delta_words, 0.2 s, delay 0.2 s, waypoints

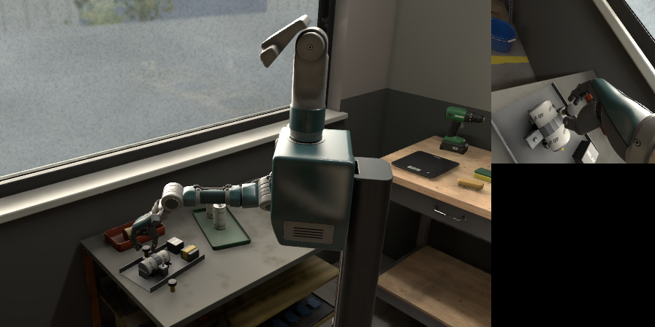R -325 898 1373, 2 100 2, -97 1 23, 34, tips 15 22 124, 24 72 126, 7 72 126, -10 40 66, -22 39 59. Base. Camera 1800, 0 39 92, 100 -1 0

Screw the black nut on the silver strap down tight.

R away 4 tipnear 1 ccw 39 open 1t500500500i500500500m500500500r500500500l500500500 B500500500
